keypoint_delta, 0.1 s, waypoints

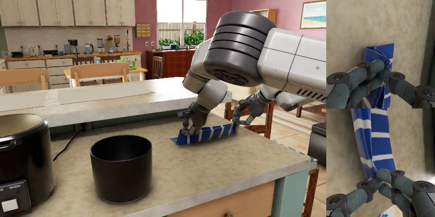R 308 358 1008, -41 74 52, -25 -65 72, 0, tips 0 -7 146, 12 3 145, -12 4 148. L 84 358 909, -30 76 57, -28 -64 71, 0, tips 0 7 146, 12 -4 147, -12 -4 146. Camera 1341, 0 29 96, 100 2 0

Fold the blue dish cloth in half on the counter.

R525552436507498508506498507t500515493i500493497m500487494 L526552438500496506503502500t500485493i500511495m500509496
